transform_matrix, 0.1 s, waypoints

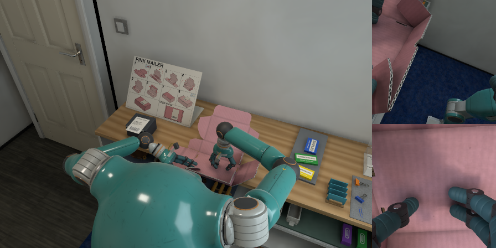R 476 -33 840, 6 1 -100, 0 100 1, 35, tips 0 -26 145, 12 25 146, -12 26 146. L 335 71 889, -2 -88 -48, -94 -15 30, 126, tips 0 75 145, 12 -78 146, -12 -76 146. Base. Camera -424 -283 1890, 68 33 -65, 42 -91 -1
right matrix: -0.998 -0.001 0.064 0.476 -0.001 1.000 0.005 -0.033 -0.064 0.005 -0.998 0.840; gripper: 0.035; thumb: 0.000 -0.026 0.145; index: 0.012 0.025 0.146; middle: -0.012 0.026 0.146
left matrix: 0.337 -0.941 -0.016 0.335 -0.454 -0.148 -0.879 0.071 0.825 0.303 -0.477 0.889; gripper: 0.126; thumb: 0.000 0.075 0.145; index: 0.012 -0.078 0.146; middle: -0.012 -0.076 0.146
base: 0.000 0.000 0.000

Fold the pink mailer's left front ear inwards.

right matrix: -0.998 0.001 0.065 0.475 0.001 1.000 -0.007 -0.033 -0.065 -0.007 -0.998 0.828; gripper: 0.047; thumb: 0.000 -0.029 0.146; index: 0.012 0.046 0.150; middle: -0.012 0.027 0.146
left matrix: 0.340 -0.940 -0.018 0.327 -0.452 -0.147 -0.880 0.065 0.825 0.307 -0.475 0.879; index: 0.012 -0.075 0.146; middle: -0.012 -0.074 0.147
